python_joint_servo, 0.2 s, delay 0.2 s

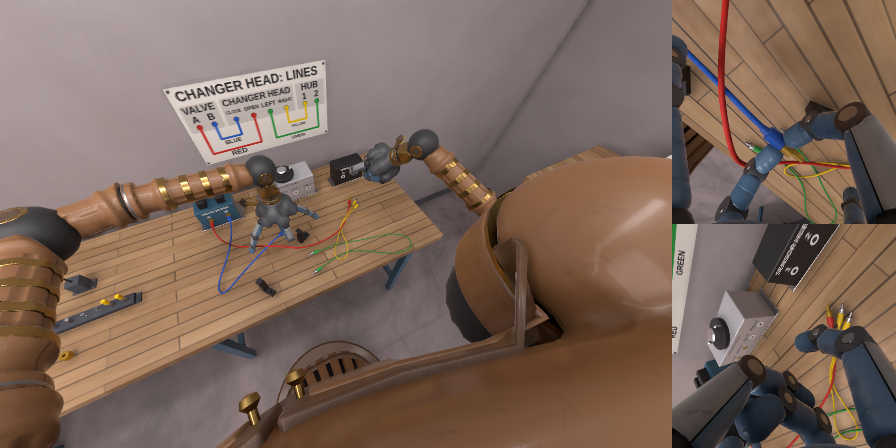R joints 92 54 -85 124 60 -70 -149, 654 -410 224, 62 26 -74, -79 21 -58, 0, tips 0 26 138, 30 0 179, 0 -22 95, -30 0 179. L joints 19 82 -100 102 83 -80 -89, 582 -65 129, -5 -3 -100, 99 13 -5, 8, tips 0 14 161, 127 0 172, 1 -14 160, -128 0 172. Torso joints 394. Base. Camera 102 -35 808, 52 -25 -81, -44 -90 0
right.servo_j([1.612, 0.949, -1.480, 2.168, 1.055, -1.229, -2.593])
right.gripper.move(0.000)
right.move_thumb(0.000, 0.026, 0.138)
right.move_index(0.030, 0.000, 0.179)
right.move_middle(0.000, -0.022, 0.095)
right.move_ring(-0.030, 0.000, 0.179)
left.servo_j([0.337, 1.427, -1.750, 1.781, 1.442, -1.397, -1.547])
left.gripper.move(0.008)
left.move_thumb(0.000, 0.014, 0.161)
left.move_index(0.127, 0.000, 0.172)
left.move_middle(0.001, -0.014, 0.160)
left.move_ring(-0.128, 0.000, 0.172)
torso.move(0.394)
base.move(0.000, 0.000, 0.000)

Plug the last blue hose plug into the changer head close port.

right.servo_j([1.609, 0.933, -1.489, 2.190, 1.045, -1.233, -2.565])
right.move_thumb(0.000, 0.035, 0.123)
right.move_index(0.029, 0.000, 0.179)
right.move_middle(0.000, -0.022, 0.103)
left.servo_j([0.440, 1.380, -1.681, 1.718, 1.578, -1.393, -1.497])
left.gripper.move(0.000)
left.move_thumb(0.000, 0.000, 0.149)
left.move_index(0.119, 0.000, 0.176)
left.move_middle(0.000, 0.009, 0.142)
left.move_ring(-0.122, 0.000, 0.175)
